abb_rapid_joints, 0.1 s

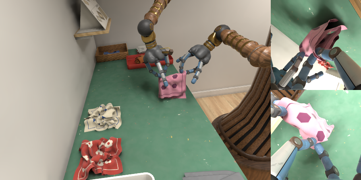R joints 7 81 -112 61 105 -75 51, 701 38 155, -26 0 -97, 97 1 -26, 0, tips 0 -11 179, 141 0 161, -1 8 177, -138 0 162. L joints 49 45 -120 124 -7 -91 83, 574 38 156, 71 1 -71, -71 -1 -71, 0, tips 0 11 179, 140 0 161, 0 -8 176, -140 0 160. Torso joints 484. Base. Camera 865 964 644, 0 -85 -52, -99 7 -10
T_ROB_R: MoveAbsJ [6.8,80.8,-111.7,61.4,104.8,-75.0,51.0], vmax, fine, tool0;
T_ROB_R: g_MoveTo 0.0;
T_ROB_R: Set_thumb [0.0,-11.1,179.0];
T_ROB_R: Set_index [140.6,0.0,160.7];
T_ROB_R: Set_middle [-0.6,8.0,177.1];
T_ROB_R: Set_ring [-138.1,-0.4,161.6];
T_ROB_L: MoveAbsJ [48.5,45.3,-119.9,123.6,-6.9,-90.8,83.3], vmax, fine, tool0;
T_ROB_L: g_MoveTo 0.0;
T_ROB_L: Set_thumb [0.0,11.0,179.4];
T_ROB_L: Set_index [140.3,0.2,160.7];
T_ROB_L: Set_middle [0.0,-8.1,175.8];
T_ROB_L: Set_ring [-140.3,-0.1,160.3];
Set_torso [483.5];
Set_base [0.0,0.0,0.0];

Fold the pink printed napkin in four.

T_ROB_R: MoveAbsJ [8.8,80.5,-111.9,62.8,103.9,-74.9,50.6], vmax, fine, tool0;
T_ROB_R: Set_thumb [0.0,-5.4,175.8];
T_ROB_R: Set_middle [-0.5,0.3,172.5];
T_ROB_R: Set_ring [-140.0,-0.4,159.9];
T_ROB_L: MoveAbsJ [46.1,43.6,-118.6,121.7,-7.7,-91.1,83.1], vmax, fine, tool0;
T_ROB_L: Set_thumb [0.0,4.9,176.0];
T_ROB_L: Set_index [140.2,0.2,160.8];
T_ROB_L: Set_middle [0.0,2.8,168.8];
T_ROB_L: Set_ring [-140.6,-0.1,160.5];
